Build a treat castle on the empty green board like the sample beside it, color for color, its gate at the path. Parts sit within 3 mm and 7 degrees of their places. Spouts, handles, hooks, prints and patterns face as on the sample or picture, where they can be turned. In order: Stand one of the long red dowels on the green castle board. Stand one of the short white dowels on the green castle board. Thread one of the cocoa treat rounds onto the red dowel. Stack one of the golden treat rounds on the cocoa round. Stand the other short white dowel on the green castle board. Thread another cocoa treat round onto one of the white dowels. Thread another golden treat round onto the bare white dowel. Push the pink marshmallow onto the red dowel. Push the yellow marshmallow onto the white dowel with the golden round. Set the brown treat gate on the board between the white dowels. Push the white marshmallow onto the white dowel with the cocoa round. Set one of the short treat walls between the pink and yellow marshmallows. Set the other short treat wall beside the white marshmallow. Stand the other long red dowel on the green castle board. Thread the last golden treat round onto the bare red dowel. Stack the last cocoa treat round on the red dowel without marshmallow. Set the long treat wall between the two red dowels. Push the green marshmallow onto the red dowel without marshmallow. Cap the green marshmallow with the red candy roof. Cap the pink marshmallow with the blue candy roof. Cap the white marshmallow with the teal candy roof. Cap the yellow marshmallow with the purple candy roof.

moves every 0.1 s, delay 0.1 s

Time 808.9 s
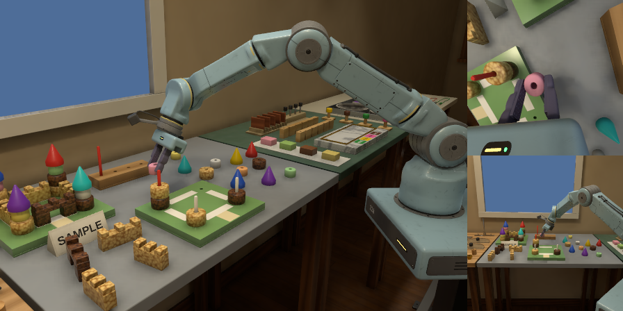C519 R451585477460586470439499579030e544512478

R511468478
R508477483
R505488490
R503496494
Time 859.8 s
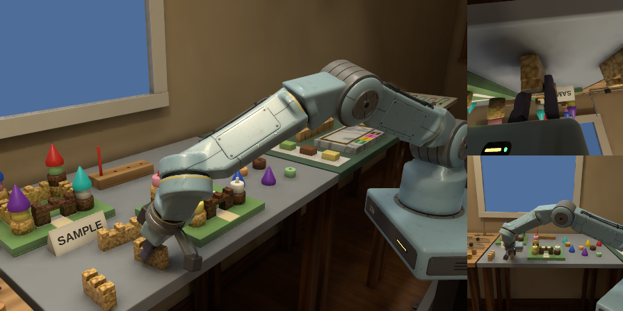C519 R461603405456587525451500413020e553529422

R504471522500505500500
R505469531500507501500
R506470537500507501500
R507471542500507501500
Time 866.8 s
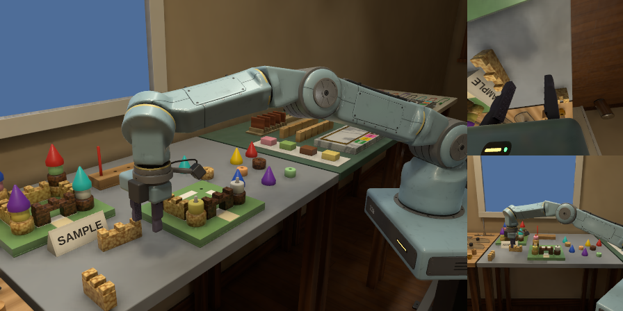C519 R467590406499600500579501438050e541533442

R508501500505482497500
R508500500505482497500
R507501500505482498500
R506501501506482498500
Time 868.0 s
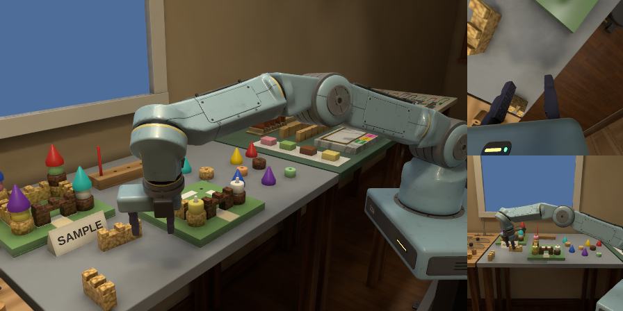C519 R472591405496597526599500516050e544535433

R495499496506482502500
R493501494506482502500
R492500493505482503500
R491500493505482503500
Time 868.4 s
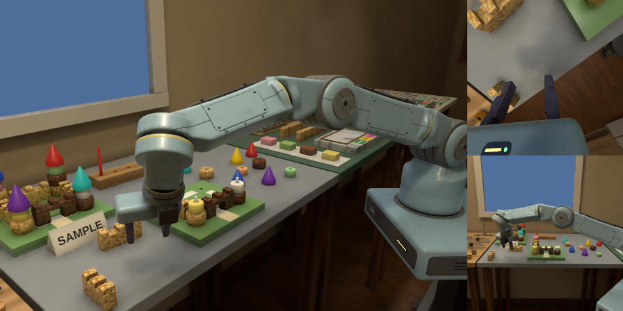C519 R470591402486594531591500542050e546535430

R491499492505482503500
R490500490505482504500
R489500491504484504500
R493500494502490502500
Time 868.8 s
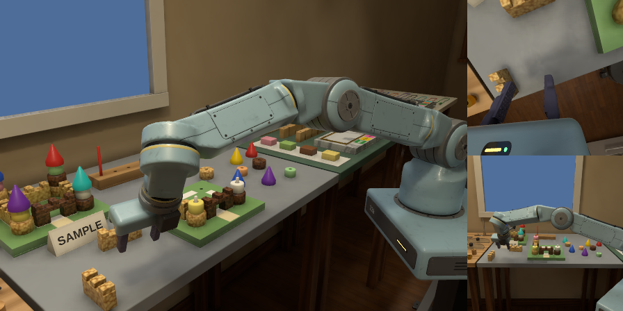C519 R465591398471590533574500567050e547536427

hold
hold
hold
R495500495501493502500
R489500490503485504500
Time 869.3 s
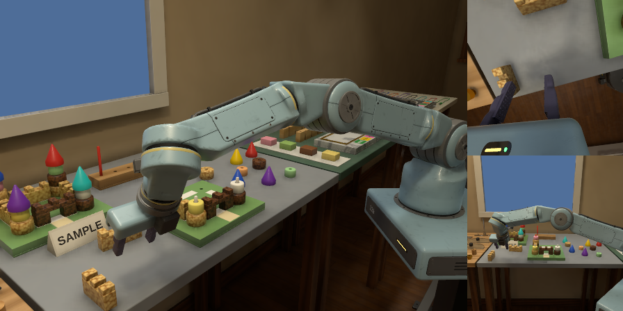C519 R464591398469590532572500569050e547536427

R487500487504482505500
R486500487504481505500
R486500487503482505500
R486501486502482505500
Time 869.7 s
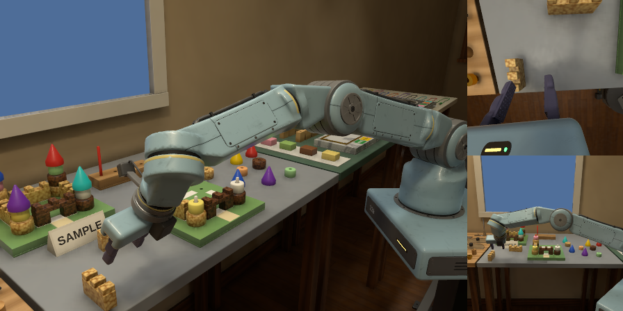C519 R459591393456585527553500585050e548537426

R486501485502482506500
R488501486502482506500
R490501488501482506500e497492510
R493502490500483506500
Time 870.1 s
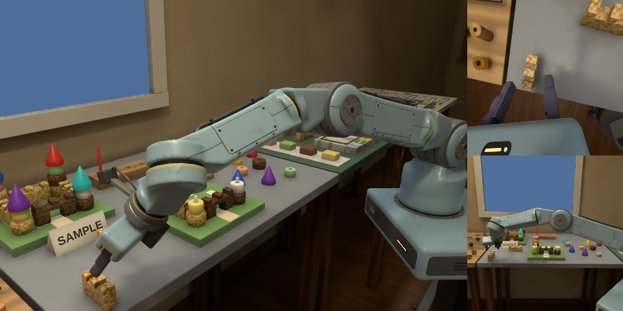C519 R453591386442580515525499597050e547537427

R496503494500488504500
R499504496500493502500
R499502499500497501500
hold
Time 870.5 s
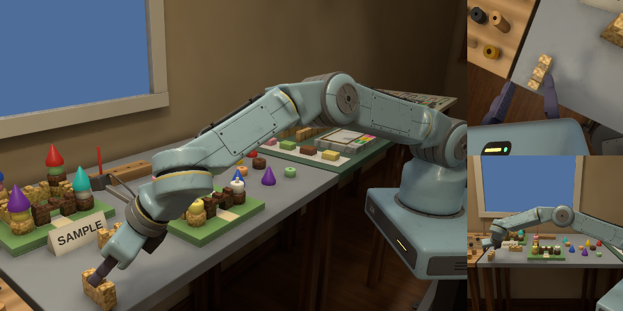C519 R451592383436577506510500600050e546534430

hold
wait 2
R499505500
R499511500500499500500
R499520500
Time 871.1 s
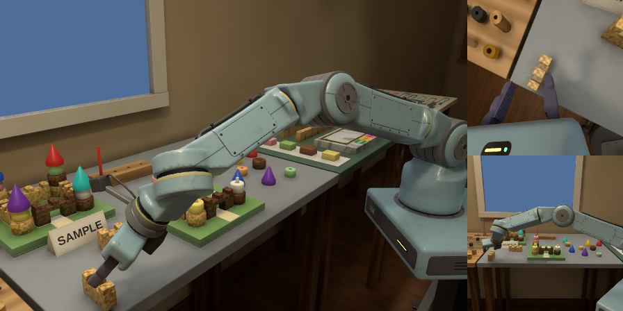C519 R451594383436577506509500600050e546535430

R499524500
R499522499
R500514498500500500468
R500505498
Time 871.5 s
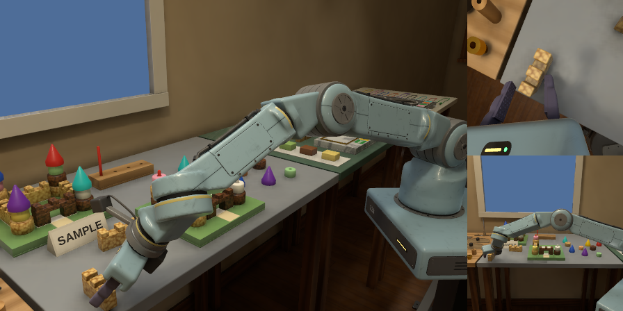C519 R450603383436577505508500600050e545540429

hold
hold
R500500500
hold
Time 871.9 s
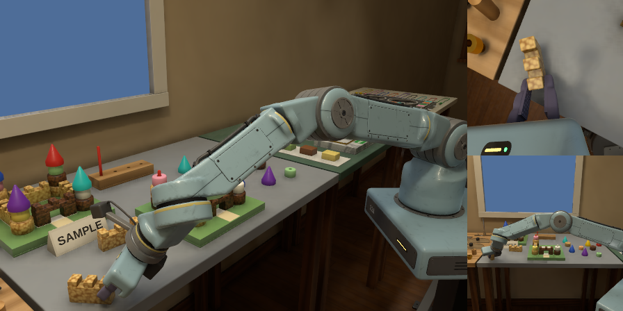C519 R451604383436577505508500600021e545541428

hold
R500493500500500500497
R500484500500501500497
R501470502500502500500
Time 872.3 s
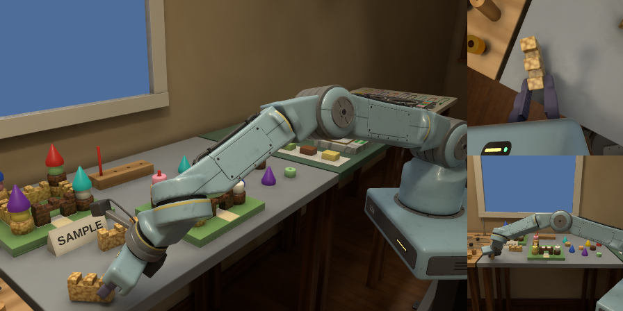C519 R450602383436577505508500600020e545540428

R503461505500505499500
R506458511499510498500
R508463516500515497500
R509473518500518497500
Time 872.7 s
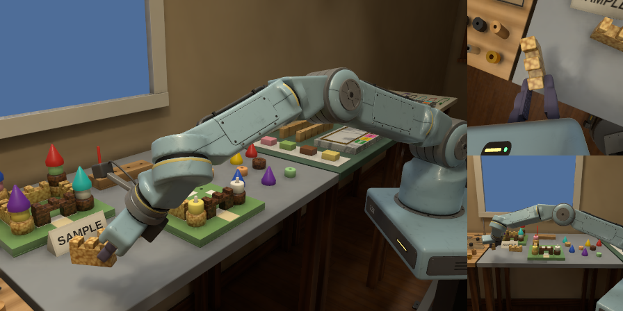C519 R453584387439578514523500597020e548531429

R510484518499519497500
R511491519499519497500
R511494520499519497500
R511495520499519497500
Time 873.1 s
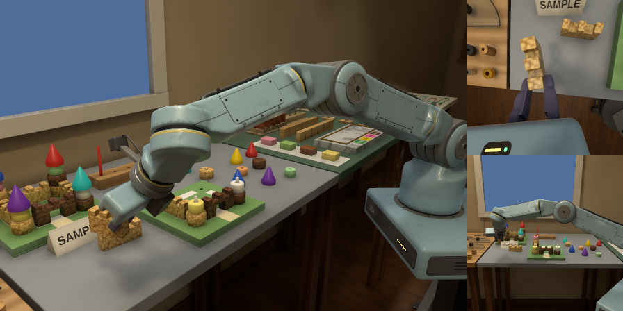C519 R457579394447581527546501589020e549529428

R510496519499519497500
R511496519499519498500
R512497518498519498500
R511496518498519498500
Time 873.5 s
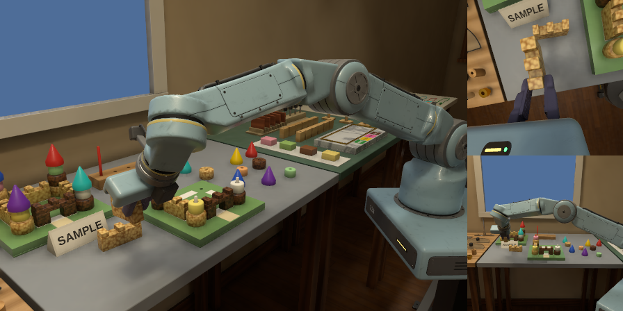C519 R462577404461584539572501570020e550527429

R510496519498519498500
R511496519498519498500
R511496519498519498500
R510497518499519498500
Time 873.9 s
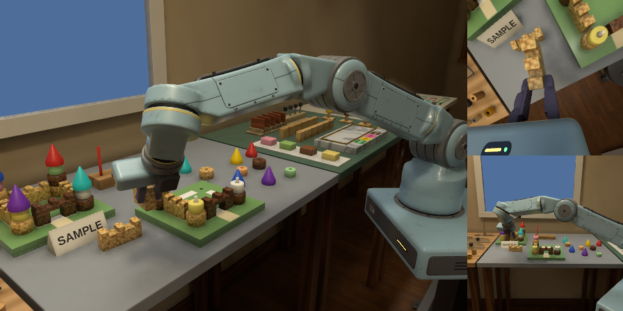C519 R467575412476586545589501547020e549526431

R510497517499519499500
R509497517499519499500
R509497517498519499500
R508498517499519500500
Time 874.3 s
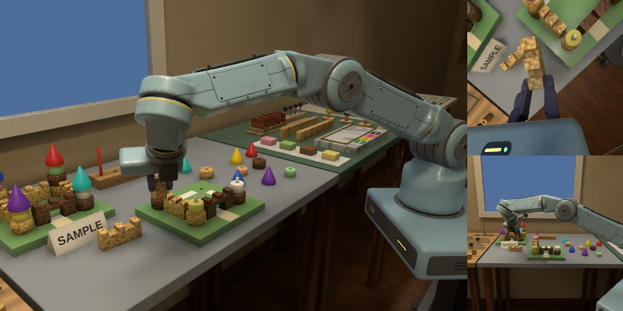C519 R471574418489587548597500522020e548526432

R509497517499519500500
R509498517499519500500
R508499517499519500500
R507498516500519499500
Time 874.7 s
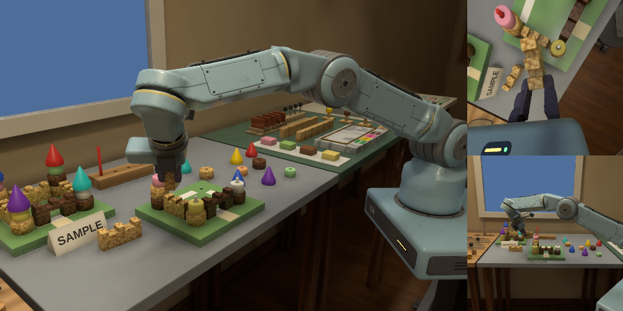C519 R474573426502588547600501494020e547525436

R507498517500519499500
R507499516500519500500
R507499516500519500500
R506499516500519500500
